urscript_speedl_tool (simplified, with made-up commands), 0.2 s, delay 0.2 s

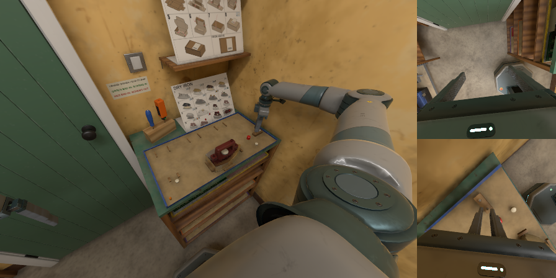R 299 556 659, 0 100 0, -25 0 -97, 20. L -534 478 89, 0 100 0, 83 0 56, 128. Base. Head -34 44. Camera 621, 0 70 71, 100 0 0

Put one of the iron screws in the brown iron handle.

right: speedl(in_tool([-0.004, 0.005, 0.032, 0.00, 0.00, 0.00]), a=5)
right: rq_move(215)
left: speedl(in_tool([0.000, 0.000, 0.000, 0.00, 0.00, 0.00]), a=5)
left: rq_move(0)
set_base([0.000, 0.000, 0.00])
set_head([0.00, 0.00])
